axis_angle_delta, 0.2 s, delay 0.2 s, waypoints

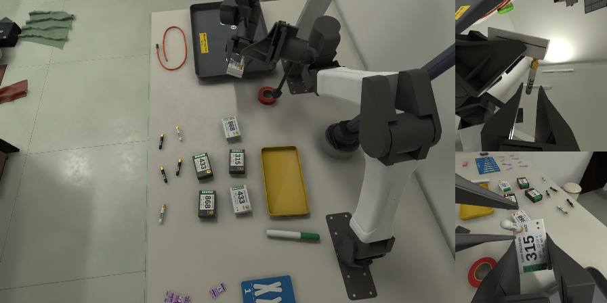R 276 -230 925, 39 81 -44, 92 -33 20, 44. L 250 -224 980, 86 -51 4, 42 74 52, 25. Camera 355 299 1477, -3 -42 -90, -99 12 -2

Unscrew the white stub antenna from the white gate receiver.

right position: 1.2 -0.1 0.4; rotation: -0.39 -0.48 0.79 10.2; gripper: 3.4
left position: 0.3 0.6 0.8; rotation: 0.19 0.35 -0.92 8.8
